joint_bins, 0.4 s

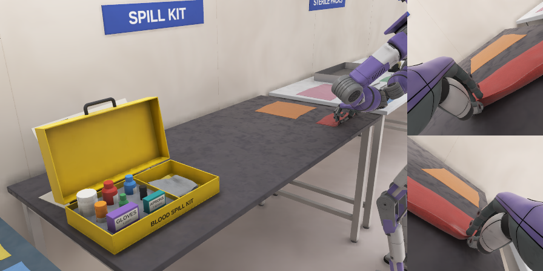R joints 51 44 -101 126 -37 -89 101, 340 -97 28, 42 -1 -91, 91 -1 42, 0, tips 16 40 124, 24 55 125, 6 55 125, -10 41 62. L joints 62 42 -113 126 -34 -93 108, 341 98 29, 42 0 -91, -91 1 -42, 4, tips 16 -39 123, 23 -59 125, 6 -58 125, -10 -41 62. Torso joints 482. Base. Camera -400 1898 649, 64 -69 -35, -74 -67 -4

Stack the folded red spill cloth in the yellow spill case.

128 129 129 130 129 127 126 83 128 118 128 127 137 128 128 137 128 128 127 129 128 128 129 130 128 127 127 81 128 134 128 128 122 128 128 121 128 128 129 129 128 128 128 128
